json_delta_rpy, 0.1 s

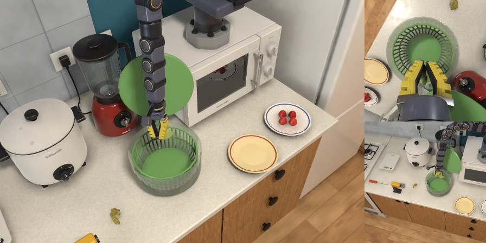R 384 226 206, 18 17 -97, 58 -82 -3, 1. Camera 697 859 992, -37 -58 -73, -80 59 -6

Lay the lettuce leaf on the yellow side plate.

{"arm": {"position": {"x": -0.1, "y": -0.1, "z": 4.9}, "grip": 0.00}}
